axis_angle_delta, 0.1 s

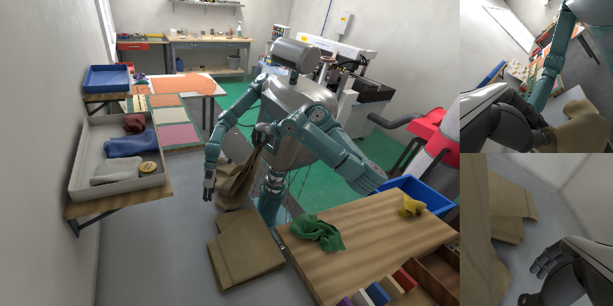R 500 142 56, -6 2 -100, 59 81 -2, 36, tips 15 21 124, 21 72 126, 4 73 125. L 313 189 352, 7 -19 -98, -32 92 -21, 0, tips 15 -34 125, 22 -49 125, 4 -48 126. Base. Camera 748 833 860, -35 -73 -59, -92 38 7

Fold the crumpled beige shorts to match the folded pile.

right position: -1.0 1.3 -1.2; rotation: 0.83 0.56 0.00 1.5; gripper: 3.6; thumb: 0.0 0.0 0.0; index: 0.0 0.0 0.0; middle: 0.0 0.0 0.0
left position: 0.0 0.0 0.1; thumb: 0.4 -3.7 -1.7; index: -0.4 2.2 -1.1; middle: 0.1 1.2 -0.7
base: 0.0 0.0 0.0
